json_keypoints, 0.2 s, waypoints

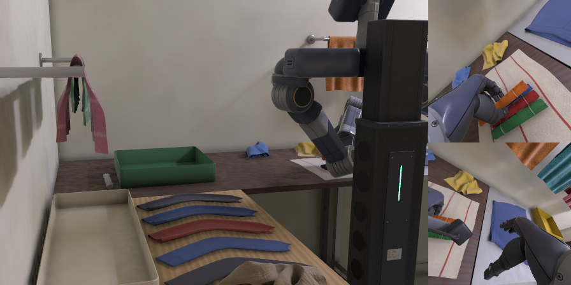R 346 -344 173, 0 0 -100, 95 -32 0, 96, tips 15 -12 123, 21 106 124, 4 106 125, -13 107 122, -28 104 102. L 423 -163 57, 0 1 -100, -100 1 0, 20, tips 15 -27 125, 21 -62 125, 4 -61 126, -13 -58 121, -28 -58 109. Base. Camera -1259 812 468, 95 -25 -19, -26 -97 0
{"right": {"points": [345.5, -344.6, 292.9, 290.8, -325.4, 172.9, 400.5, -363.0, 172.9], "thumb": [14.9, -12.0, 123.1], "index": [21.1, 105.7, 124.2], "middle": [3.9, 106.3, 125.3], "ring": [-12.5, 106.7, 121.6], "little": [-28.2, 104.4, 102.2]}, "left": {"points": [423.0, -163.8, 176.6, 403.1, -162.6, 56.6, 443.1, -163.2, 56.6], "thumb": [15.3, -26.8, 124.7], "index": [20.9, -62.4, 125.4], "middle": [4.0, -61.3, 125.5], "ring": [-12.8, -58.2, 121.5], "little": [-27.7, -58.4, 109.5]}, "base": [0.0, 0.0, 0.000]}

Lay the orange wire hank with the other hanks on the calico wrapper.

{"right": {"points": [345.5, -344.4, 293.0, 290.8, -325.2, 173.0, 400.5, -362.9, 173.0]}, "left": {"points": [424.2, -163.8, 168.9, 411.8, -162.5, 48.9, 436.7, -163.1, 48.9], "thumb": [13.9, -48.4, 118.5], "index": [20.1, -51.9, 121.7], "middle": [4.7, -54.7, 122.6], "ring": [-12.2, -53.6, 119.7], "little": [-27.6, -59.2, 109.5]}}
